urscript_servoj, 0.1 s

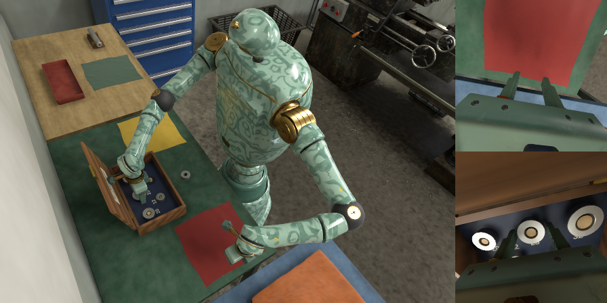R joints 71 -4 -75 46 91 -101 79, 550 8 28, -1 0 -100, 2 -100 0, 61. L joints 5 75 -11 111 109 -95 -39, 362 417 80, 0 -18 -98, -100 -1 0, 45. Torso joints 334. Base. Camera 672 665 1077, -40 -50 -77, -84 53 10
servoj([1.2354, -0.0773, -1.3063, 0.8012, 1.5928, -1.7572, 1.3726]) # right
rq_move(114) # right
servoj([0.0800, 1.3137, -0.1899, 1.9418, 1.9106, -1.6553, -0.6747]) # left
rq_move(150) # left
set_torso([0.334])
set_base([0.000, 0.000, 0.0000])

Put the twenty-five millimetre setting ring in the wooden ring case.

servoj([1.2441, -0.0682, -1.3009, 0.8264, 1.6076, -1.7823, 1.3949]) # right
rq_move(103) # right
servoj([0.0784, 1.3151, -0.1888, 1.9433, 1.9108, -1.6542, -0.6742]) # left
set_base([0.000, 0.000, 0.0001])
